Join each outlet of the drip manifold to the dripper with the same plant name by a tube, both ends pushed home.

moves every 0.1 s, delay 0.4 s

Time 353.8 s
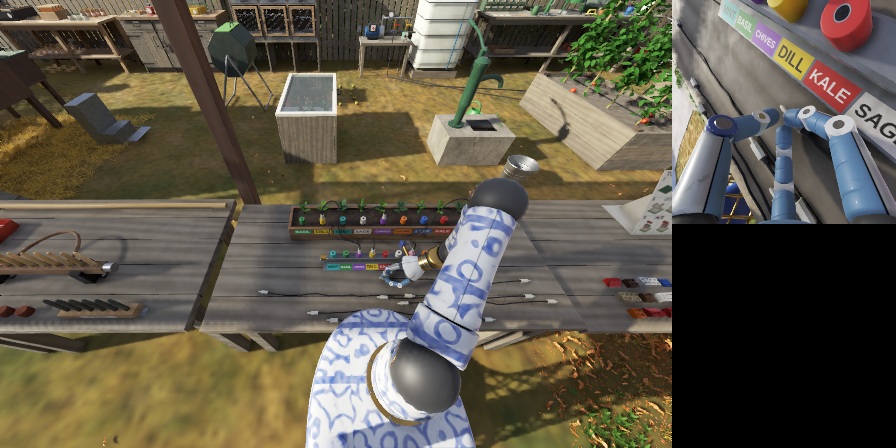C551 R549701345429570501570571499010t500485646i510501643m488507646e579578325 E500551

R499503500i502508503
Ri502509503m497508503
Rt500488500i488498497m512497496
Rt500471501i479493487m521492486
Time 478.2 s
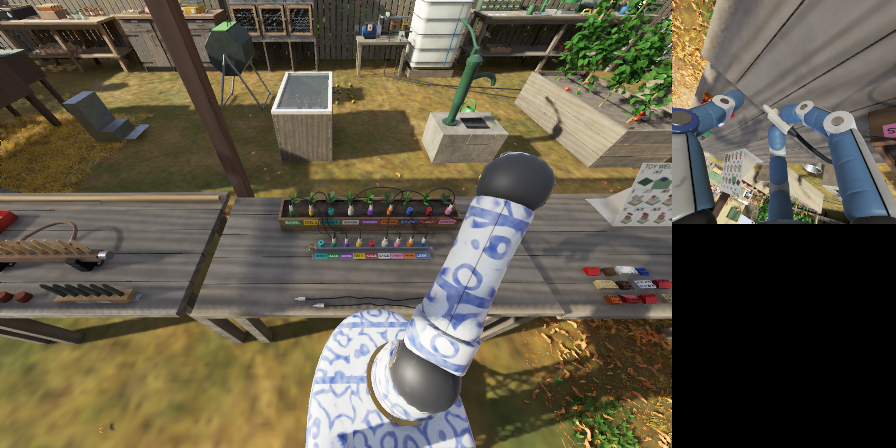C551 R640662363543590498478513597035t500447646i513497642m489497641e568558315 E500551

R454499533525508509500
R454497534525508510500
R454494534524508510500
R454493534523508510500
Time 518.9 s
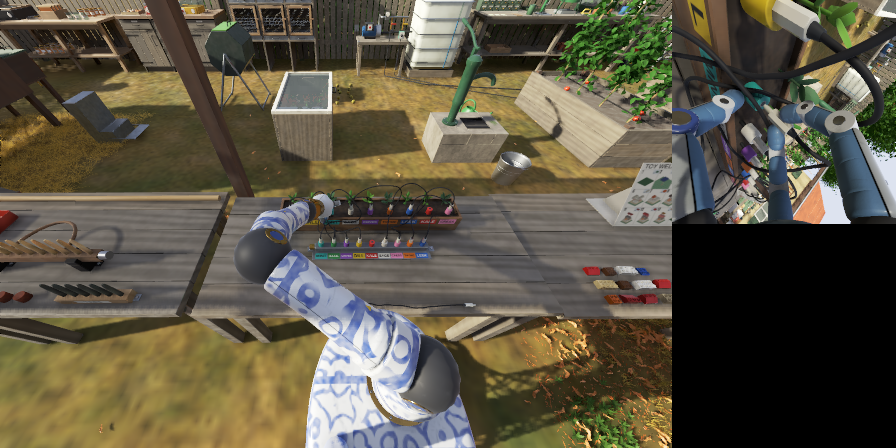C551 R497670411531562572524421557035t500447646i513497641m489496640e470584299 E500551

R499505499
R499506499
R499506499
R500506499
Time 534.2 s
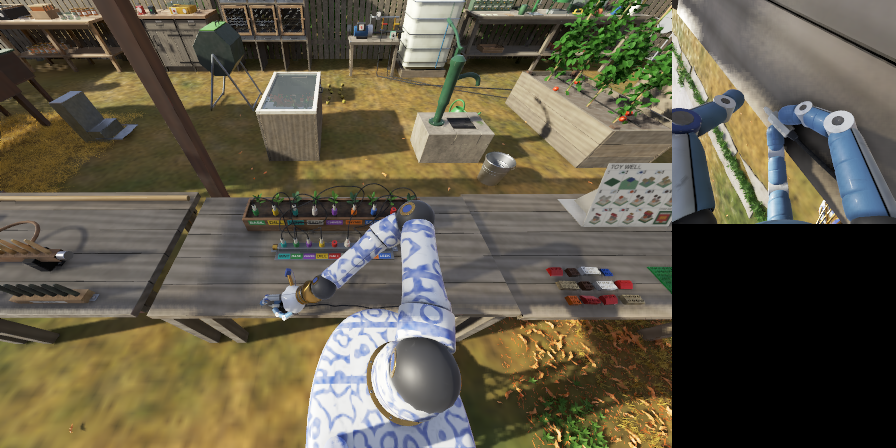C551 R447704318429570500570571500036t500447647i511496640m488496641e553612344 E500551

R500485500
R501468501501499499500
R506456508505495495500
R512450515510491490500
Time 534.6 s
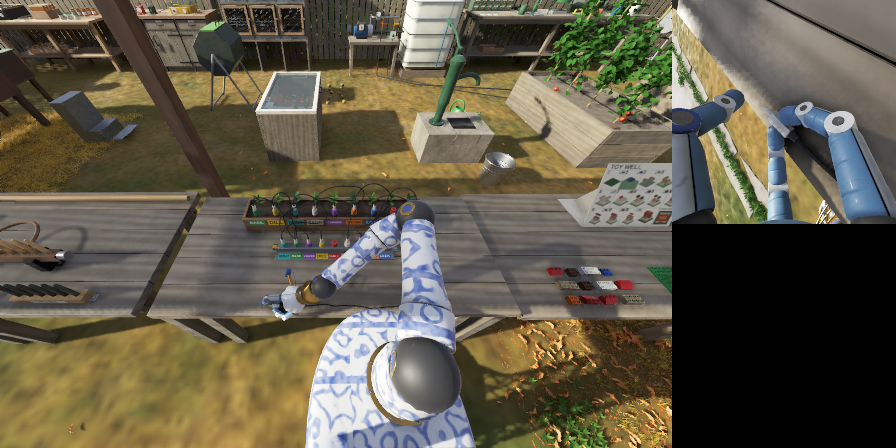C551 R447704318429570500570571500035t500447647i511497640m487497641e553612344 E500551

R517450521514488487500
R520453524517486485500
R521455526518485484500
R521456526519486483500
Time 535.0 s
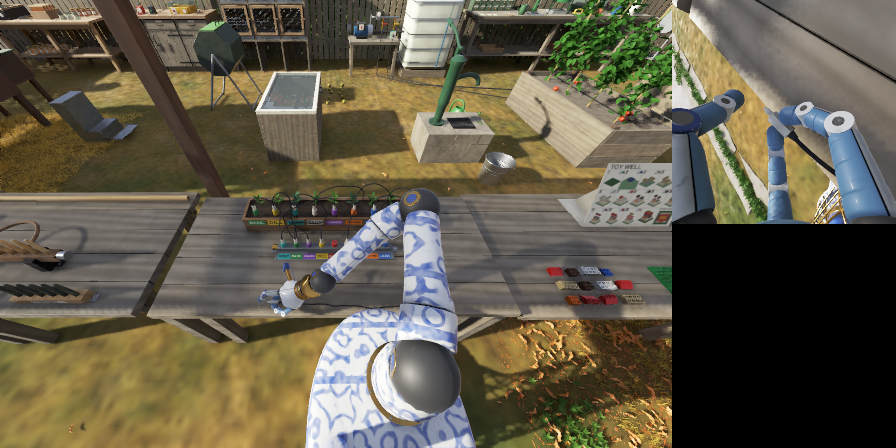C551 R449692319431573501573569504035t500447647i511497640m487497641e551596342 E500551

R521465526519487482500
R521475527518489482500
R522485529518490481500
R523493528517491481500
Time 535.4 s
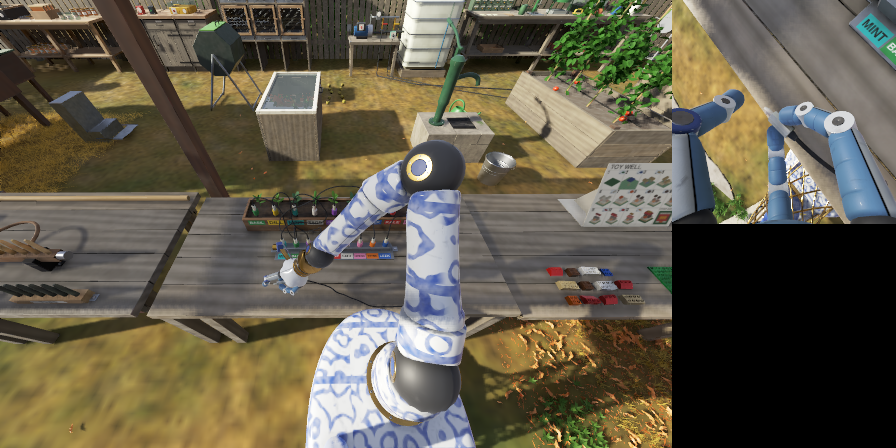C551 R458673329447585507581548533035t500447647i511497640m487497641e538554318 E500551

R523498528517492480500
R523500528517492478500
R523501528517493477500
R524501529516493476500
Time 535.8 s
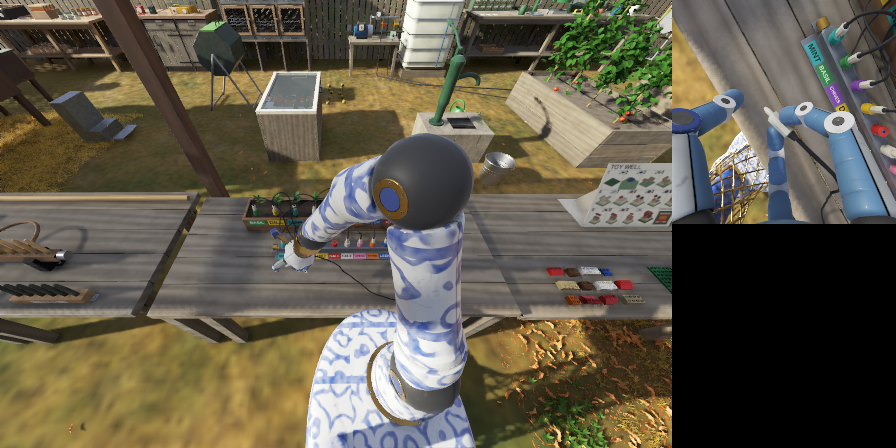C551 R468663340468592523581515556035t500447647i511497640m487497641e520538292 E500551

R524504531516493475500
R525509532516493474500
R525514532515493474500
R526518532514493474500
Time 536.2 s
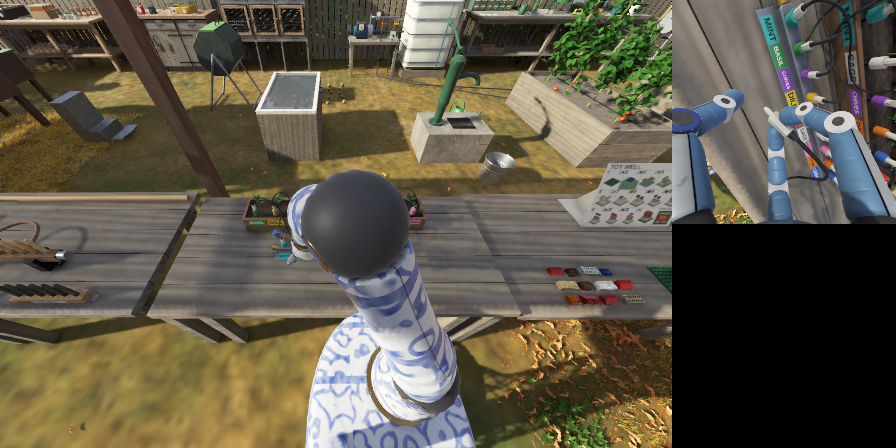C551 R478662352491590542573477565035t500447647i511497640m487497641e503541280 E500551

R525526533513493475500
R523534531511493478500
R517534524506495486500
R510529514503498494500
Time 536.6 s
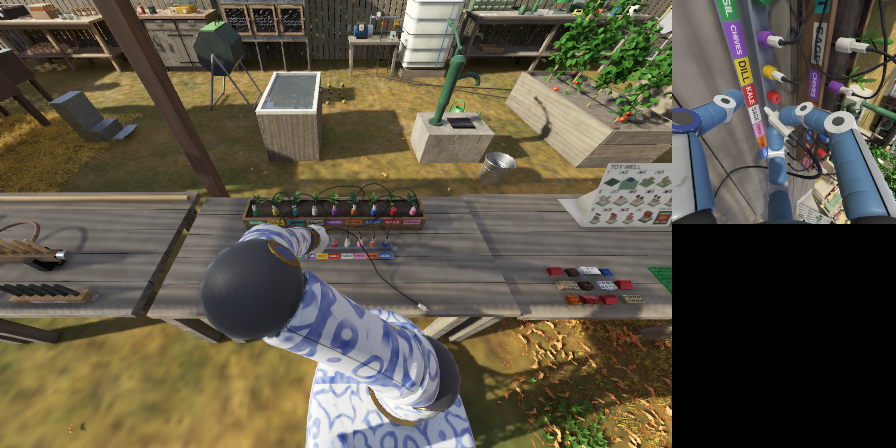C551 R488665364513581558554445564035t500447647i511497640m487497641e478557272 E500551

R505518507
hold
hold
hold
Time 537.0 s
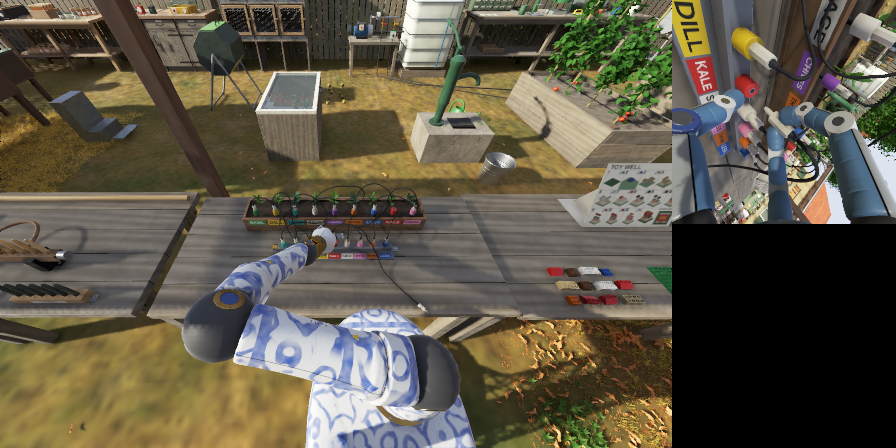C551 R500678378531563571525422557035t500447647i511497640m487497641e460588273 E500551

R500500500
hold
hold
hold
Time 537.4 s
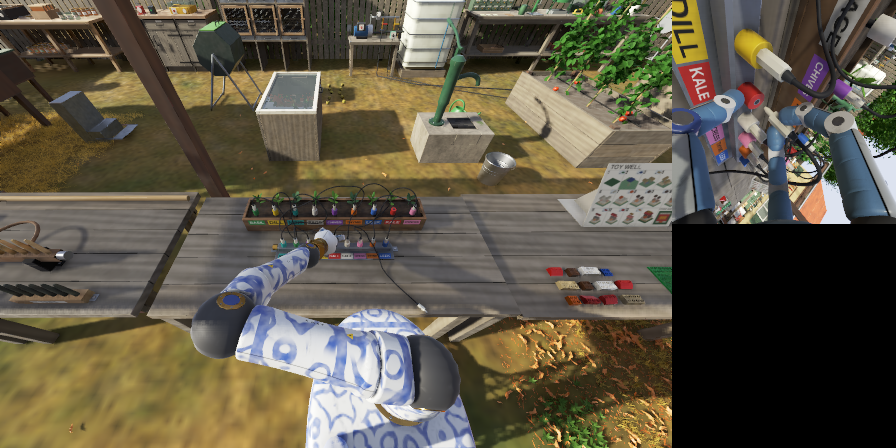C551 R501683380532561572524421556035t500447647i511497640m487497641e458594274 E500551

hold
hold
hold
R499501499500500499500
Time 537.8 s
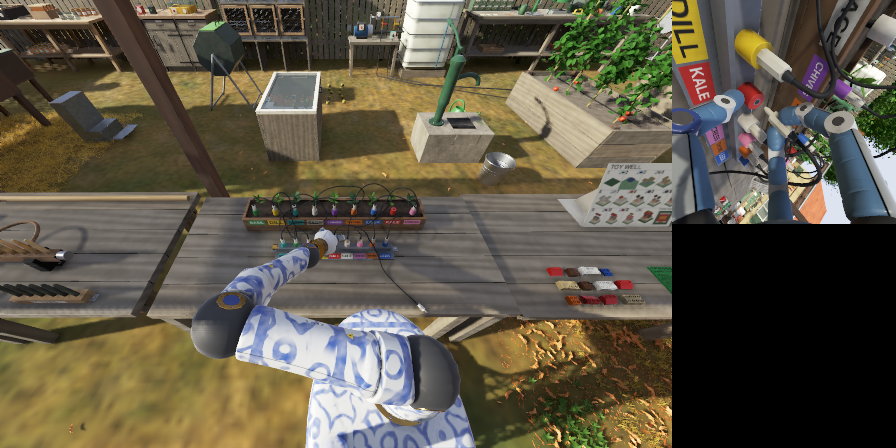C551 R501683380532561572524421556035t500447647i511497640m487497641e458594274 E500551

R499503498500499499500
R499504498501499498500
R499504498
R499504499
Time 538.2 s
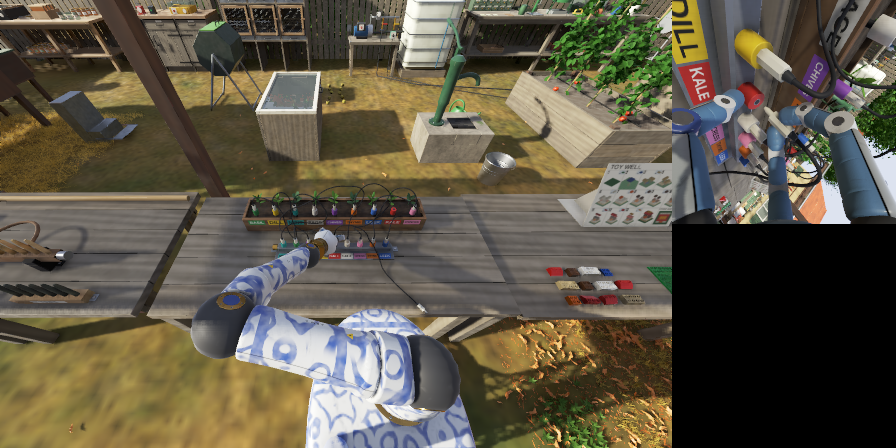C551 R501683380532561572524421556035t500447647i511497640m487497641e458594274 E500551

R501504500
R502504501
R502504501
R501505501
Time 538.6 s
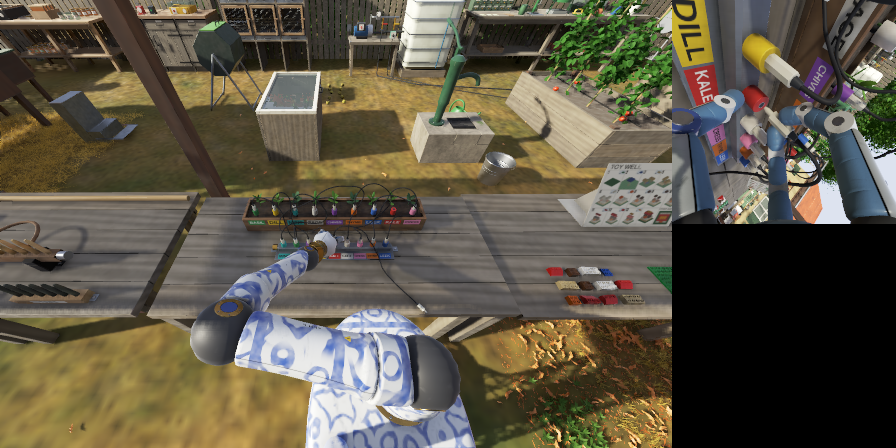C551 R500684379532560573522420556035t500447647i511497640m487497641e457597272 E500551

R500505499
R499505498
R499506499
R499507499
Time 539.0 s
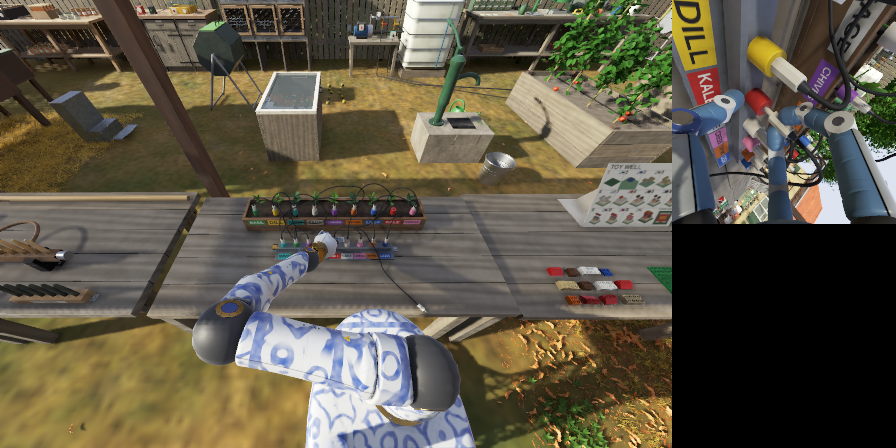C551 R500686379533560573522420556035t500447647i511497640m487497641e457599273 E500551

hold
hold
R500502501
hold
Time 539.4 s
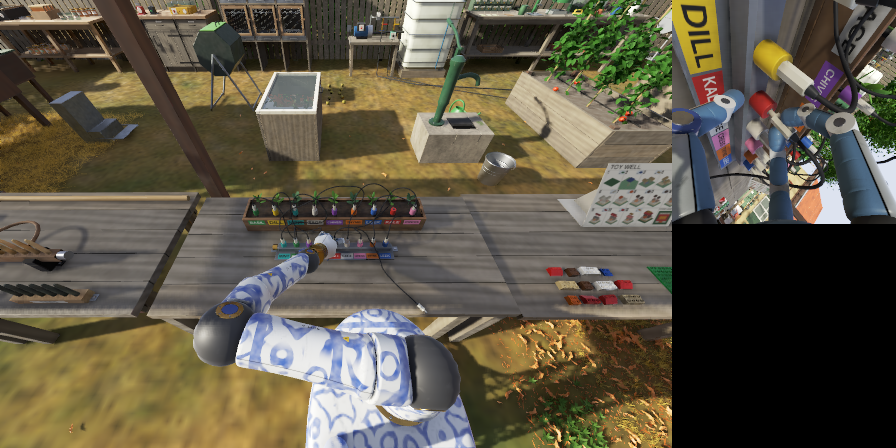C551 R500687379533560573522420556035t500447647i510500641m487499641e456601273 E500551

hold
hold
hold
R500501501498500500500t500505500i507509506m496511505
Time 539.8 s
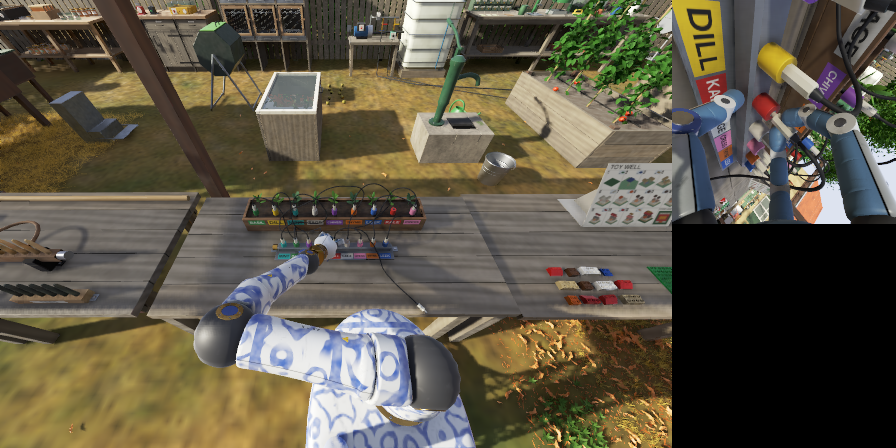C551 R500688379533560573522420556035t500447647i510501641m487499641e456601273 E500551

R500501501496501502500t500511500
R500501501490504507500t500511500
R501498501483507511500t500512500
R502493500475510516500t500513500
R501488501470512520500t500510499i499500500
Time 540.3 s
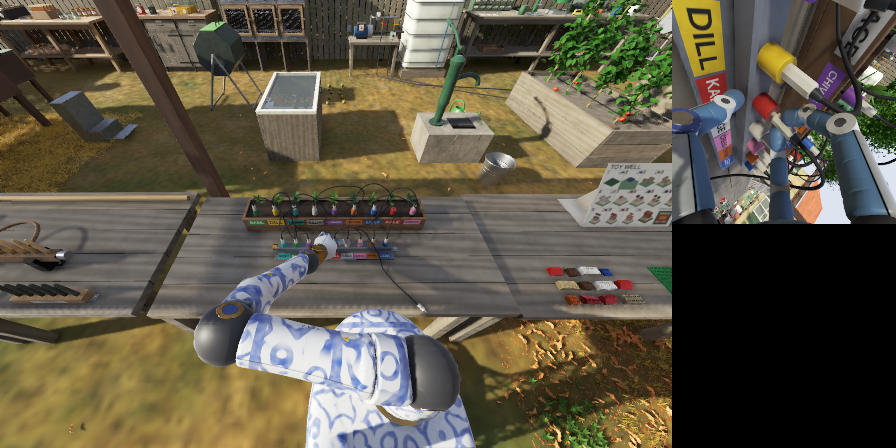C551 R500688379533560573522420556035t500448647i511501642m487500642e456600273 E500551

R501482505469513521500t500508499i508505500m492505500
R501480507470512521500
R502484507473510519500
R502489506479508516500
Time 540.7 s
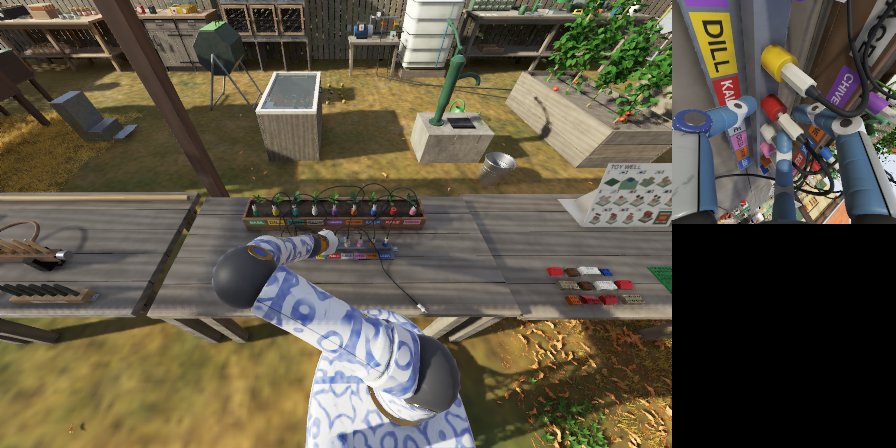C551 R501689378529580553539440570035t500463647i517509647m483510646e471577293 E500551

R501494503487505510500m498500500
hold
hold
hold
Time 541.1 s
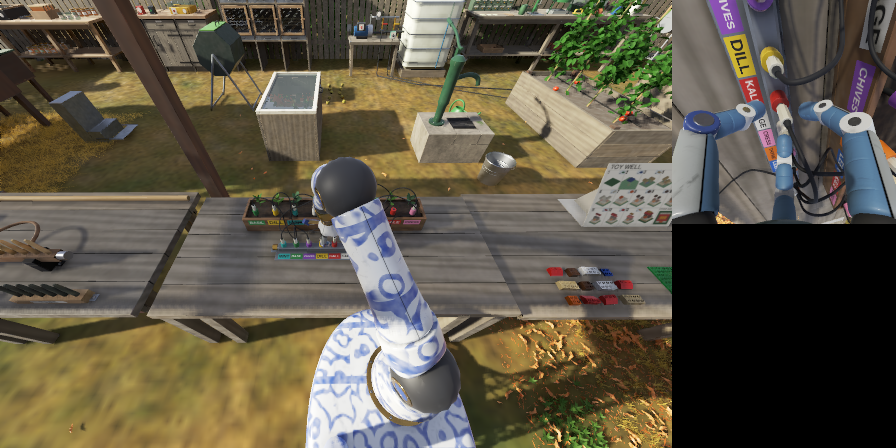C551 R500683378509599512563485576040t500470646i523513647m477514646e508561318 E500551

R500501500t500501500i498499500m502499500
R499502501t500504500i495498500m504498500
hold
R500501500t500504500i495497500m504498500
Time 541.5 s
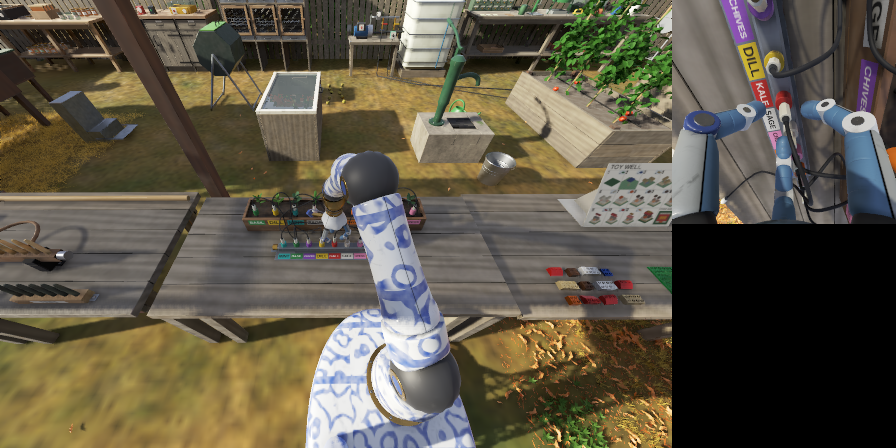C551 R500682379500600501567499574042t500470646i525514647m475514646e515562322 E500551

Rt500504500i495497500m504498500
Rt500504500m504498500
Rt500504500i495497500m504498500
R500500500t500504500i495497500m504498500
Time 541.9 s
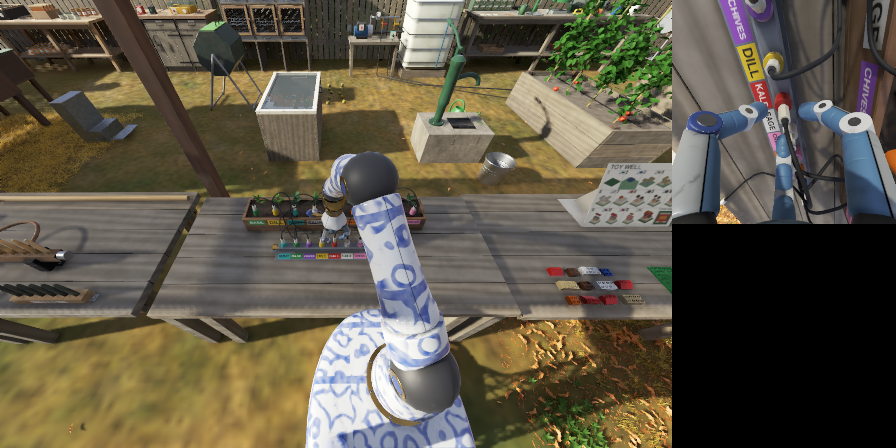C551 R500682379500600500567500574036t500473646i521513647m478513646e515563322 E500551

Rt500504500i495497500m504498500
Rt500504500i495497499m504498500
Rt500504500i495497499m504498500
R500500500t500504500i495497500m504497500
